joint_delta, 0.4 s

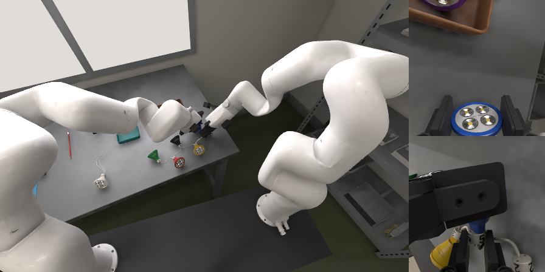R joints -45 11 50 139 52 51 -55, 437 -161 42, -10 71 -70, 31 -64 -70, 16. L joints 33 25 11 119 -36 6 101, 486 -122 45, 38 -36 -85, 31 -82 48, 48. Camera -32 -20 696, 56 -16 -81, -27 -96 0

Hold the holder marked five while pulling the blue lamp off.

R498496500504503502497484 L486505509494507502486491
